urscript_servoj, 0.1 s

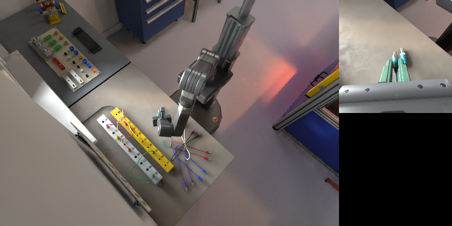R joints -20 59 96 -26 67 -15, 438 -17 61, -40 -58 -71, -82 57 0, 13. Torso joints 507. Base. Camera 808 355 1302, -31 -25 -92, -71 71 5
servoj([-0.3575, 1.0239, 1.6739, -0.4550, 1.1722, -0.2701])
rq_move(226)
set_torso([0.507])
set_base([0.000, 0.000, 0.0000])

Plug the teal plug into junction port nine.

servoj([-0.3466, 0.9972, 1.6784, -0.4318, 1.1649, -0.2943])
rq_move(254)
set_base([0.000, 0.000, 0.0001])
